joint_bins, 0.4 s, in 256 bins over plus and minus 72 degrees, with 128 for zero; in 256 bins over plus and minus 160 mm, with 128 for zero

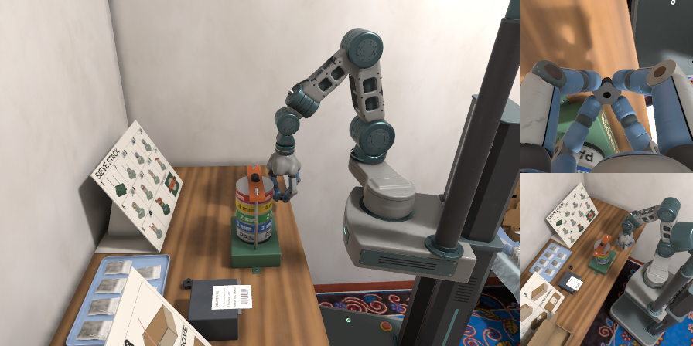R joints 69 -86 8 136 0 35 -118, 379 -81 889, 1 0 -100, -70 72 -1, 23, tips 0 -21 156, 22 0 157, 0 21 157, -20 0 157. Torso joints 591. Base. Camera 264 956 1529, 16 -87 -47, -98 -19 2

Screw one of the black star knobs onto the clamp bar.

124 131 105 110 127 169 90 13 128 128 128 128 128 128 128 128 128 128 128 128 128 128 128 128
